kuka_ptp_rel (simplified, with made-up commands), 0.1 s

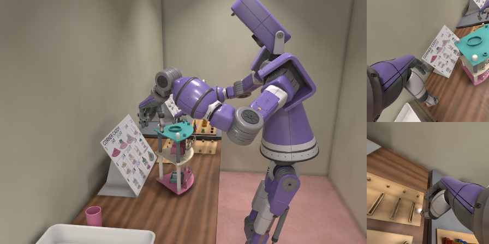R joints 36 54 -34 60 55 -40 12, 499 -499 874, 0 1 -100, 97 -25 0, 31, tips 16 24 125, 24 70 125, 6 71 125, -10 40 66. L joints 60 61 -29 97 82 -82 -10, 475 316 1172, 0 0 -100, -83 56 0, 76, tips 15 -1 124, 24 -92 125, 7 -92 125, -10 -41 66. Torso joints 541. Base. Camera 202 1408 1566, 14 -94 -32, -99 -14 -1

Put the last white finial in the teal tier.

R: PTP_REL {A1 0.23, A2 -0.69, A3 -0.08, A4 -1.55, A5 0.52, A6 0.75, A7 -1.23}
R: GRIP(31.1)
L: GRIP(76.6)
